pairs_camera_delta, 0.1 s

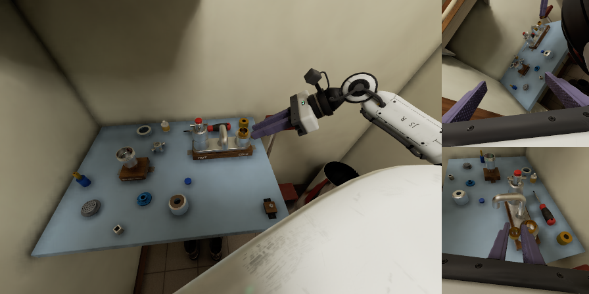R 111 -49 527, -74 31 60, 25 -70 67, 24. L -341 200 43, 17 -42 89, 70 69 19, 128. Base. Head -30 48. Camera 497, 0 -67 -74

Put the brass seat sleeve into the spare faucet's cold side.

R: position x=+9 y=-19 z=+19 rotation rx=+0.9 ry=+3.7 rz=+3.3 grip=-11 | L: position x=+0 y=+0 z=+0 | base forward=+0 left=+0 turn_left=+0.0
